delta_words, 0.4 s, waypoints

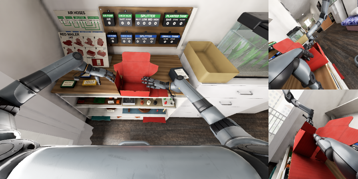R 127 615 435, -60 79 10, -73 -60 35, 27, tips 58 103 74, 33 141 99, 6 153 101, -22 146 95. L -201 510 423, 24 97 0, -97 24 -4, 96, tips 17 13 122, 29 -106 123, 6 -107 125, -18 -107 121. Base. Head 0 55. Camera 1423, 0 82 57, 100 0 0

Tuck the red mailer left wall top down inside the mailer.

R down 10 near 2 tipnear 1 open 2t502499500i500502497m500500500r501495506 L right 3 up 1 away 4 tipaway 0 close 2t500495501i499510502m500505500r501506500 B500500500
